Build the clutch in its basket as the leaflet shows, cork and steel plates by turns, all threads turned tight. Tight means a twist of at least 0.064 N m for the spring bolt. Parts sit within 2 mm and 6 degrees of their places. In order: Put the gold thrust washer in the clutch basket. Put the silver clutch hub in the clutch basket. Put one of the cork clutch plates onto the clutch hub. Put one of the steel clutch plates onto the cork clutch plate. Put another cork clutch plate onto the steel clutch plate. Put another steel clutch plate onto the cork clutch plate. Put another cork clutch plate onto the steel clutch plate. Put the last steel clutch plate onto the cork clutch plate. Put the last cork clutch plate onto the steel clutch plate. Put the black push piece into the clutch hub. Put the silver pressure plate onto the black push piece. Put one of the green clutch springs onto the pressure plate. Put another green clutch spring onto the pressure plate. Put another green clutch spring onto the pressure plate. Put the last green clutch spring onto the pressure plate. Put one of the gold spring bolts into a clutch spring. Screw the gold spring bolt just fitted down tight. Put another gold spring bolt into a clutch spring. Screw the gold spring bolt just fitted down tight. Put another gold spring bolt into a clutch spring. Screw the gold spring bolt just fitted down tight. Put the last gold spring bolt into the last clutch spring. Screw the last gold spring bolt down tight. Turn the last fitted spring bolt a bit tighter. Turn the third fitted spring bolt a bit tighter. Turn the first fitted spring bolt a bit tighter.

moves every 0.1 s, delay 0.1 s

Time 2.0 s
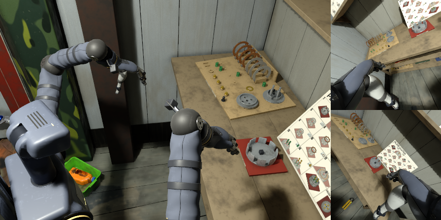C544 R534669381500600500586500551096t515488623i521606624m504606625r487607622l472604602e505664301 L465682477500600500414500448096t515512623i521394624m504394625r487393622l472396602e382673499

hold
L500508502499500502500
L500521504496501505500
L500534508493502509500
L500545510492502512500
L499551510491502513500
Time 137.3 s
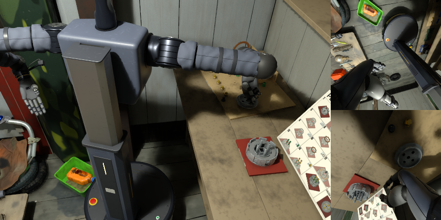C544 R598719501522532408514592536009t515530624i515564626m507544574r490540566l479539559e587649466 L355722496560509421510401496096t515512623i521394624m504394625r487393622l472396602e316634480

R500492551516496500500
R500493550516496501500
R500492550516495501500
R500492551516495500500
R501492551515495500500
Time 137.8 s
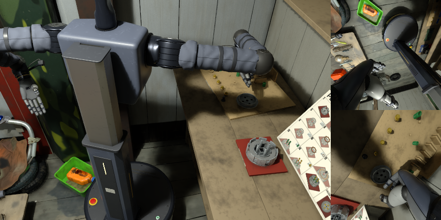C544 R599715531529559424509577563009t515530624i515564626m507544574r490540566l479539559e587652476 L355722496560509421510401496096t515512623i521394624m504394625r487393622l472396602e316634480

R500492550515495501500
R500493550516495501500e498502519
R501493550516495500500e498500519
R500492549516495500500
R500493549516496500500
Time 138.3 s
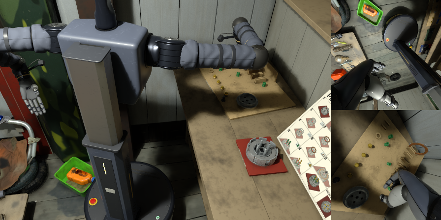C544 R599712560534578448502555583009t515530624i515564626m507544574r490540566l479539559e585654488 L355722496560509421510401496096t515512623i521394624m504394625r487393622l472396602e316634479

R501493550516496500500
R500493550516495501500
R500494550516495501500
R501494549516495500500
R501494549516495500500
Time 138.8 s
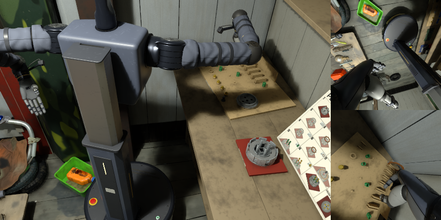C544 R599708589536590476493528596009t515530624i515564626m507544574r490540566l479539559e581657500 L355722496560509421510401496096t515512623i521394624m504394625r487393622l472396602e316634479

R501494550516495500500
R500494549516495500500
R501494548516496500500e487504524
R502497544515496500500e486503524
R503504531511497500500
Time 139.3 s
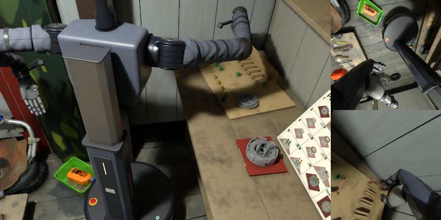C544 R600705618536593506485499599009t515530624i515564626m507544574r490540566l479539559e574660514 L355722496560509421510401496096t515512623i521394624m504394625r487393622l472396602e316634479

R505510518506498500500
R504509507
hold
R501500499
hold
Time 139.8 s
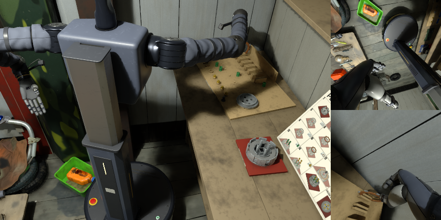C544 R601708625536592514482492598009t515530624i515564626m507544574r490540566l479539559e571662518 L355722496560509421510401496096t515512623i521394624m504394625r487393622l472396602e316634480

R501501500
R504508501501500500500
R507516502
R508520502
R508519503
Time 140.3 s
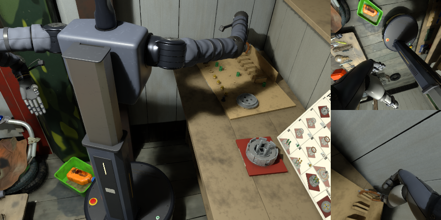C544 R603712625536592515482491598009t515530624i515564626m507544574r490540566l479539559e569664520 L355722496560509421510401496096t515512623i521394624m504394625r487393622l472396602e316634480

R507516502
R504512501
R502506500
R501502500
hold
